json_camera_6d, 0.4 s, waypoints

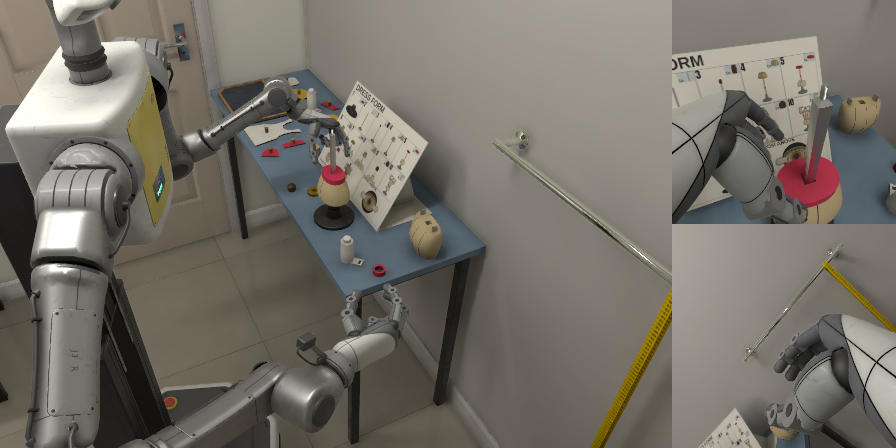R 65 125 1028, 1 -62 79, 100 -4 -5, 37, tips 14 24 134, 26 77 135, 7 77 135, -11 43 71. L -13 -194 1656, 21 96 16, -92 25 -31, 53, tips 11 -3 134, 17 -98 135, 7 -47 80, -11 -43 71. Base. Camera 1916, -1 -77 -64
{"right": {"position": [0.065, 0.125, 1.028], "rotation": [-0.056, -0.786, -0.616, 0.998, -0.035, -0.046], "gripper": 0.037, "thumb": [0.014, 0.024, 0.134], "index": [0.026, 0.077, 0.135], "middle": [0.007, 0.077, 0.135], "ring": [-0.011, 0.043, 0.071]}, "left": {"position": [-0.013, -0.194, 1.656], "rotation": [0.338, 0.082, -0.938, -0.918, 0.249, -0.309], "gripper": 0.053, "thumb": [0.011, -0.003, 0.134], "index": [0.017, -0.098, 0.135], "middle": [0.007, -0.047, 0.080], "ring": [-0.011, -0.043, 0.071]}, "base": [0.000, 0.000, 0.000]}

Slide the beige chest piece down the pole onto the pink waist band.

{"right": {"position": [0.065, 0.125, 1.028], "rotation": [-0.055, -0.785, -0.616, 0.998, -0.035, -0.045], "gripper": 0.037, "thumb": [0.014, 0.025, 0.134], "index": [0.026, 0.077, 0.135], "middle": [0.007, 0.077, 0.135], "ring": [-0.011, 0.043, 0.072]}, "left": {"position": [-0.014, -0.196, 1.656], "rotation": [0.338, 0.081, -0.938, -0.918, 0.249, -0.309], "gripper": 0.053, "thumb": [0.011, -0.004, 0.134], "index": [0.017, -0.098, 0.135], "middle": [0.007, -0.047, 0.080], "ring": [-0.011, -0.043, 0.071]}, "base": [0.000, 0.000, 0.000]}
